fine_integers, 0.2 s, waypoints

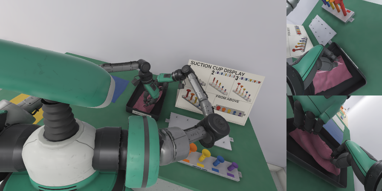R 555 -343 72, 18 14 -97, 25 95 18, 0, tips 15 37 124, 23 49 125, 5 48 126, -13 47 122, -28 49 109. L 422 -263 74, 12 21 -97, 45 86 24, 0, tips 14 -39 125, 22 -52 126, 4 -52 126, -13 -47 122, -28 -49 109. Base. Camera -119 -159 619, 74 -11 -67, -4 -99 11
55540,-34276,7179,4020,29424,2387,0,1548,3702,12433,2275,4869,12520,465,4750,12559,-1266,4656,12183,-2805,4927,10873,42196,-26278,7428,7260,29639,3603,0,1391,-3943,12525,2218,-5226,12614,429,-5199,12578,-1272,-4665,12171,-2797,-4912,10933,0,0,0

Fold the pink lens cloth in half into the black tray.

56047,-33775,6668,4384,29099,3083,0,1723,5387,11799,1955,3892,12150,485,4196,12272,-1264,4646,12179,-2793,4966,10872,42849,-25381,6496,7500,29253,4523,0,1739,-6099,11679,2026,-4028,12135,467,-4673,12337,-1268,-4724,12159,-2752,-4937,10931,15,-8,0
